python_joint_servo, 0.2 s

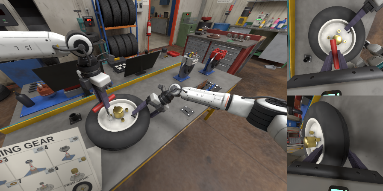R joints 73 29 -92 77 -61 51 23, 497 18 876, -9 70 -71, 9 -70 -71, 94. L joints 114 40 -109 102 -72 84 25, 454 182 1029, 0 0 -100, -55 -83 0, 21. Torso joints 391. Base. Head 0 43. Camera 153 0 1366, 73 0 -68, 0 -100 0
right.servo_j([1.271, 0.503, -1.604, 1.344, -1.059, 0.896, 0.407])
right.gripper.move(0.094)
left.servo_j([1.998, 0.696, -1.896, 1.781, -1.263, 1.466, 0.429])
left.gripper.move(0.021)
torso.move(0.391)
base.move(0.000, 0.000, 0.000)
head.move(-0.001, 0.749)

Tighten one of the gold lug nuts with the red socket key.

right.servo_j([1.245, 0.515, -1.585, 1.334, -1.035, 0.894, 0.371])
right.gripper.move(0.084)
left.servo_j([1.976, 0.702, -1.868, 1.782, -1.278, 1.481, 0.108])
left.gripper.move(0.000)
